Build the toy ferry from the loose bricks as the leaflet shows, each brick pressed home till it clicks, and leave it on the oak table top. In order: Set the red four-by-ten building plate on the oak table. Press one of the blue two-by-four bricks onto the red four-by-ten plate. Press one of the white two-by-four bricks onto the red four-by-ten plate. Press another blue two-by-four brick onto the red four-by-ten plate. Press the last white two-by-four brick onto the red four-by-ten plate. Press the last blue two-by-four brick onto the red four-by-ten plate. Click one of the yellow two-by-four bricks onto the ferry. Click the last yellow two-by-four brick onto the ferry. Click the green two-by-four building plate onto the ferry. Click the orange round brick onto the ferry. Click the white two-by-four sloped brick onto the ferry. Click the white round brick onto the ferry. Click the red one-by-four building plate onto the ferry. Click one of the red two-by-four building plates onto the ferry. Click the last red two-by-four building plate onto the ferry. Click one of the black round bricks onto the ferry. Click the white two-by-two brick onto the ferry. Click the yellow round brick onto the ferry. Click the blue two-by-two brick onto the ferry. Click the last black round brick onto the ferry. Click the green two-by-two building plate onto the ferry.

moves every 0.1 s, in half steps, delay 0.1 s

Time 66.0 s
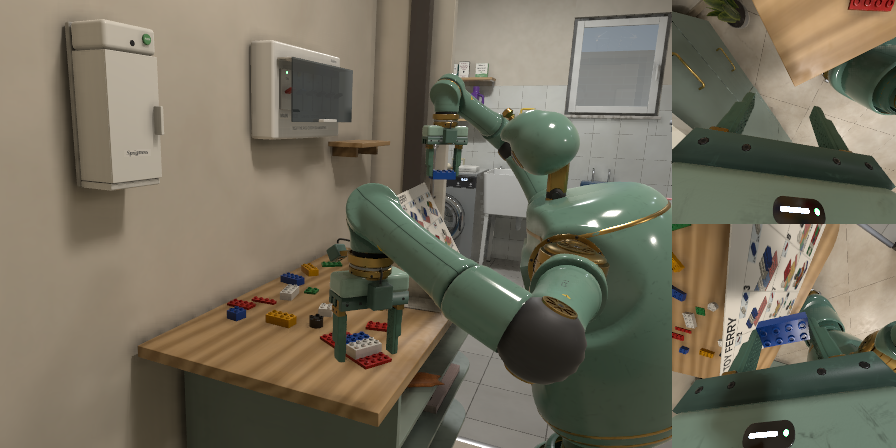C511 R572539594500600500599500517062e629519622 L512592432500600500593500537077e554560378

B494549483
B494546484
B494542486
B495537488
B496532489
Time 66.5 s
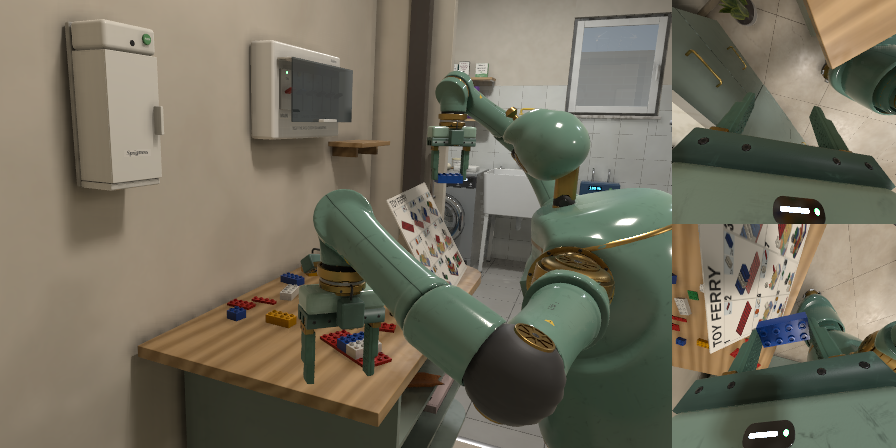C511 R571539575500600500599500511062e630519599 L502592416500600500595500531077e541560360

B496526491
B497521493
B498515495
B499508497
hold
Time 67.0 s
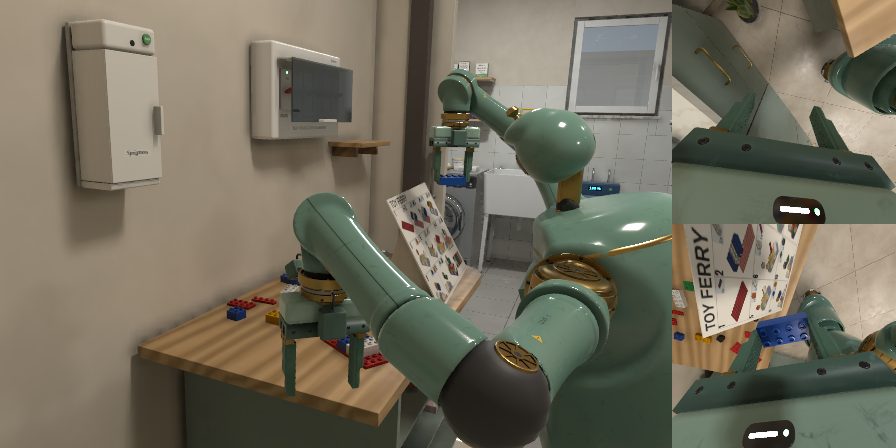C511 R571539567500600500600500509062e630519589 L498592409500600500596500529077e535560353

hold
hold
hold
hold
hold
